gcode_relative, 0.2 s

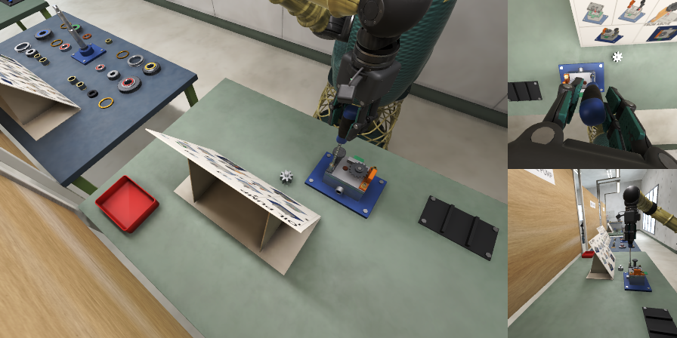R 722 -20 277, 0 0 -100, -52 -86 0, 42. Base. Camera 1113 -22 674, -44 -29 -85, -43 90 -8

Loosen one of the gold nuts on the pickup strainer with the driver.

G91 G1 X0.4 Y-0.1 Z0.1 A0.0 B0.1 C-23.8 S41.8
